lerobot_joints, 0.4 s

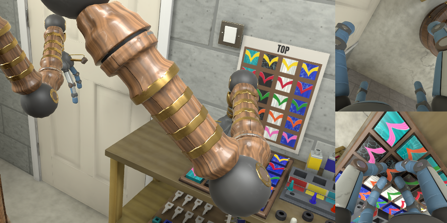R joints 75 46 -94 109 46 -100 24, 576 -353 847, 1 0 -100, 99 12 1, 31, tips 0 -26 178, 27 -1 179, 0 25 179, -27 -1 179. L joints -40 24 79 113 -26 -116 41, 519 434 854, 0 0 -100, 0 -100 0, 195, tips 0 110 179, 110 0 179, 0 -110 179, -110 0 179. Torso joints 422. Base. Camera -280 -710 1461, 73 52 -44, 61 -78 10
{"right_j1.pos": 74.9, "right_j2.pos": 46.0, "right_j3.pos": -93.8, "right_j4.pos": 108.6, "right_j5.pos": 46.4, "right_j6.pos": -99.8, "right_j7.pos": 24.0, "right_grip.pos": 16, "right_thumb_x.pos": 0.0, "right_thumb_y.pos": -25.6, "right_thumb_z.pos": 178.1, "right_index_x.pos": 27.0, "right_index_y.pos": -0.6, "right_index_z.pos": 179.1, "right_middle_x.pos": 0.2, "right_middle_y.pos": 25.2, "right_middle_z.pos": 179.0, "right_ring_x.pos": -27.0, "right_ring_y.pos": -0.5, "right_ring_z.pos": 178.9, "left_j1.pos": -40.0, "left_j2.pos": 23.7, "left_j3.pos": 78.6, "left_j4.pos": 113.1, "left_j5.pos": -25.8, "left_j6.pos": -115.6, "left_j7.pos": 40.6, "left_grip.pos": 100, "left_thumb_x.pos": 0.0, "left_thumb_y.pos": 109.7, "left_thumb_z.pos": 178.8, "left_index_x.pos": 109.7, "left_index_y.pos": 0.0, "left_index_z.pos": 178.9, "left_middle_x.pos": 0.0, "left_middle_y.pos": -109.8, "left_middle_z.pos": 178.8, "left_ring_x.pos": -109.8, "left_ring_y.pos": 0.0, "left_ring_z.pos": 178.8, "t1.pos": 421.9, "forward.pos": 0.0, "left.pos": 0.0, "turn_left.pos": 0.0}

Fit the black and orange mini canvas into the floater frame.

{"right_j1.pos": 74.6, "right_j2.pos": 45.8, "right_j3.pos": -94.0, "right_j4.pos": 108.0, "right_j5.pos": 46.0, "right_j6.pos": -99.4, "right_j7.pos": 23.8, "right_grip.pos": 8, "right_thumb_x.pos": 0.0, "right_thumb_y.pos": -21.1, "right_thumb_z.pos": 175.8, "right_index_x.pos": 18.4, "right_index_y.pos": 0.4, "right_index_z.pos": 175.1, "right_middle_x.pos": 0.2, "right_middle_y.pos": 16.2, "right_middle_z.pos": 175.0, "right_ring_x.pos": -18.5, "right_ring_y.pos": 0.5, "right_ring_z.pos": 174.9, "left_j1.pos": -40.1, "left_j2.pos": 23.6, "left_j3.pos": 78.6, "left_j4.pos": 113.1, "left_j5.pos": -25.8, "left_j6.pos": -115.6, "left_j7.pos": 40.6, "left_grip.pos": 100, "left_thumb_x.pos": 0.0, "left_thumb_y.pos": 109.7, "left_thumb_z.pos": 178.8, "left_index_x.pos": 109.7, "left_index_y.pos": 0.0, "left_index_z.pos": 178.9, "left_middle_x.pos": 0.0, "left_middle_y.pos": -109.8, "left_middle_z.pos": 178.8, "left_ring_x.pos": -109.8, "left_ring_y.pos": 0.0, "left_ring_z.pos": 178.8, "t1.pos": 421.9, "forward.pos": 0.1, "left.pos": 0.1, "turn_left.pos": 0.0}
